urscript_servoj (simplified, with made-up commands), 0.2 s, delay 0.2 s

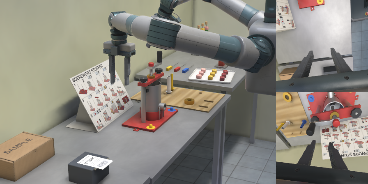R joints 116 21 -99 103 -92 90 -77, 644 -74 377, 41 -16 -90, 37 93 1, 42. L joints 121 53 -115 99 -73 87 -51, 598 370 314, 0 0 -100, -100 3 0, 57. Torso joints 703. Camera -261 1982 884, 41 -85 -32, -90 -43 0
right: servoj([2.0213, 0.3635, -1.7238, 1.8039, -1.6110, 1.5773, -1.3518])
right: rq_move(171)
left: servoj([2.1045, 0.9336, -2.0108, 1.7232, -1.2689, 1.5210, -0.8844])
left: rq_move(142)
set_torso([0.703])

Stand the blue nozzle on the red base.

right: servoj([1.9618, 0.5554, -1.7741, 1.7671, -1.6373, 1.5241, -1.5151])
left: servoj([2.1031, 0.9353, -2.0116, 1.7237, -1.2704, 1.5195, -0.8854])
set_torso([0.704])
